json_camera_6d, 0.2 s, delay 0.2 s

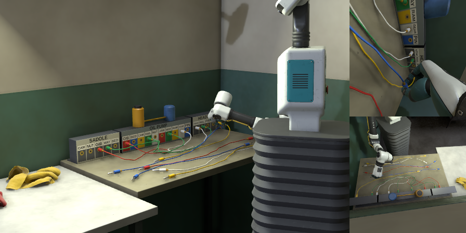R 237 45 2471, 48 61 63, -75 -8 66, 2, tips 15 34 124, 16 58 126, 7 44 65, -10 42 58, -22 41 53. Base. Camera 1442, -1 -98 -20
{"arm": {"position": [0.237, 0.045, 2.471], "rotation": [-0.456, 0.785, -0.419, -0.749, -0.085, 0.657], "gripper": 0.002, "thumb": [0.015, 0.034, 0.124], "index": [0.016, 0.058, 0.126], "middle": [0.007, 0.044, 0.065], "ring": [-0.010, 0.042, 0.058], "little": [-0.022, 0.041, 0.053]}, "base": [0.000, 0.000, 0.000]}

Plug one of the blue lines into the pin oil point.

{"arm": {"position": [0.229, 0.041, 2.498], "rotation": [-0.239, 0.802, -0.547, -0.914, 0.004, 0.405], "gripper": 0.000, "thumb": [0.016, 0.045, 0.121], "index": [0.018, 0.048, 0.123], "middle": [0.007, 0.045, 0.063], "ring": [-0.010, 0.043, 0.056], "little": [-0.022, 0.042, 0.052]}, "base": [0.000, 0.000, 0.000]}
